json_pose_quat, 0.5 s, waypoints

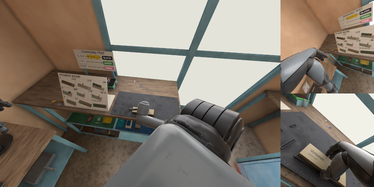R 387 -361 885, -3 -1 -100, 60 -80 -1, 43, tips 17 16 123, 26 75 124, 6 75 124, -14 43 56. L 537 176 1288, 0 0 -100, -100 0 0, 96, tips 17 13 122, 29 -106 123, 6 -107 125, -18 -107 121. Base. Head -44 49. Camera 105 -54 1579, 47 -46 -75, -70 -72 0
{"right": {"position": [0.387, -0.361, 0.885], "rotation": [0.002, -0.948, -0.318, 0.013], "gripper": 0.043, "thumb": [0.017, 0.016, 0.123], "index": [0.026, 0.075, 0.124], "middle": [0.006, 0.075, 0.124], "ring": [-0.014, 0.043, 0.056]}, "left": {"position": [0.537, 0.176, 1.288], "rotation": [0.000, 0.707, -0.707, 0.000], "gripper": 0.096, "thumb": [0.017, 0.013, 0.122], "index": [0.029, -0.106, 0.123], "middle": [0.006, -0.107, 0.125], "ring": [-0.018, -0.107, 0.121]}, "base": [0.000, 0.000, 0.000], "head": [-0.774, 0.854]}

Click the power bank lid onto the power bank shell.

{"right": {"position": [0.387, -0.361, 0.884], "rotation": [0.001, -0.947, -0.322, 0.013], "gripper": 0.048, "thumb": [0.017, 0.012, 0.124], "index": [0.026, 0.078, 0.125], "middle": [0.006, 0.078, 0.124], "ring": [-0.013, 0.043, 0.056]}, "left": {"position": [0.538, 0.176, 1.288]}}
